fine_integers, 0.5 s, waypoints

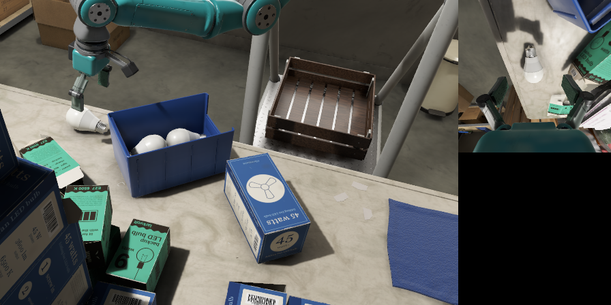R 864 -543 109, 0 -16 -99, 100 -5 1, 96. Camera 1585 -59 713, -73 -15 -67, -27 96 8
86382,-54250,10862,21857,20846,-1614,9598

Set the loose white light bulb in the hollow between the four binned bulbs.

85599,-57268,8411,21053,21487,-1861,9600
